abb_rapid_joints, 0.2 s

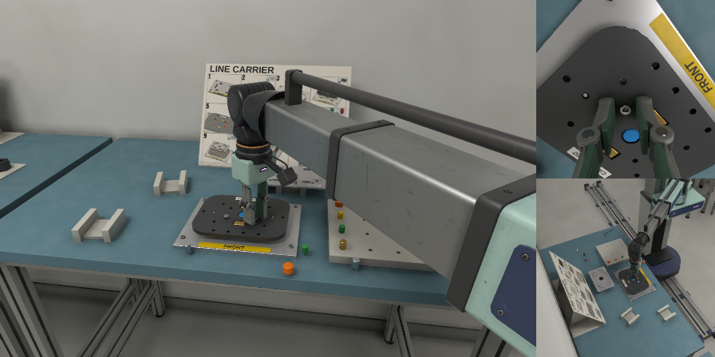R joints 54 90 143 143 0 -90 166, 491 -600 893, 0 0 -100, 64 77 0, 20. Torso joints 630. Base. Camera 385 -22 1279, 12 -88 -46, -99 -14 0
MoveAbsJ [53.6,90.1,142.6,142.6,-0.1,-90.3,165.9], vmax, fine, tool0;
g_MoveTo 19.8;
Set_torso [630.0];
Set_base [0.0,0.0,0.0];

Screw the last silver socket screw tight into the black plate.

MoveAbsJ [53.9,90.9,142.4,142.4,-0.1,-91.1,165.4], vmax, fine, tool0;
Set_base [-0.2,0.0,0.0];
